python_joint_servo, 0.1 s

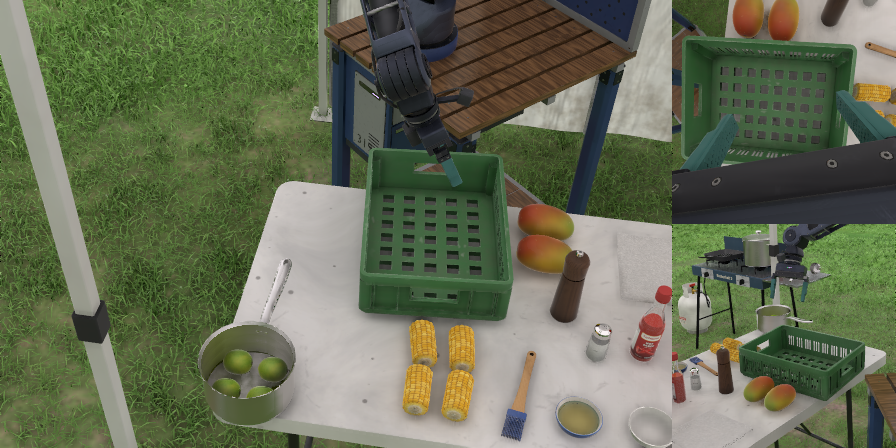R joints -16 39 44 92 -1 61 -102, 580 516 305, -37 20 -91, 40 92 4, 110. Camera 1532 1478 1408, -42 -59 -69, -82 58 1
arm.servo_j([-0.287, 0.674, 0.774, 1.613, -0.026, 1.066, -1.775])
arm.gripper.move(0.110)

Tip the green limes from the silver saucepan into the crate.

arm.servo_j([-0.270, 0.721, 0.702, 1.557, 0.065, 0.947, -1.631])
arm.gripper.move(0.070)
